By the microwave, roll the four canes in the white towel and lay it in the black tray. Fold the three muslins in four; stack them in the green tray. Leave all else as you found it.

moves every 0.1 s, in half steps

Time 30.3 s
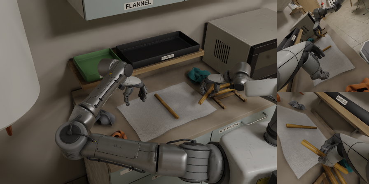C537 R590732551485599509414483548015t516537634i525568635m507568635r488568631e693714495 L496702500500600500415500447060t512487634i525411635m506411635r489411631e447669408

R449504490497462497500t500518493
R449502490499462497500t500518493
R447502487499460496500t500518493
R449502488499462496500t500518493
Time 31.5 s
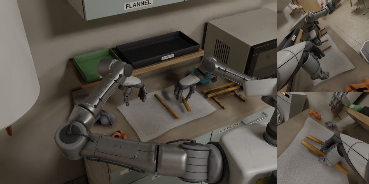C537 R559736544492600498404492472015t516537633i525568635m507568635r488568631e658701508 L496702500500600500415500447060t512487634i525411635m506411635r489411631e447669408

R467502492501474496500t500518494
R471500493503478497500t500518494
R475500494503480499500t500518494
R479500493501484498500t500518493
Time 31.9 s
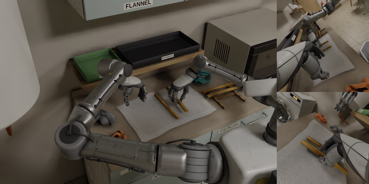C537 R553736543494600497410494458016t516537633i525568635m507568635r488568631e647698509 L496702500500600500415500447060t512487634i525411635m506411635r489411631e447669408

R483500493501486498500t500518493
R489498494503490499500t500518493
R494498498502494501500t500518494r501496499
R498498499t500518494
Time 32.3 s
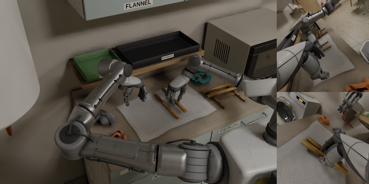C537 R549737542496600498414495449015t516537633i525568635m507568635r488568631e641696508 L496702500500600500415500447060t512487634i525411635m506411635r489411631e447669408

R501498498t500518494
Rt500518494
Rt500518494
Rt500518494
R503500497t500518494
R503504497t500518493
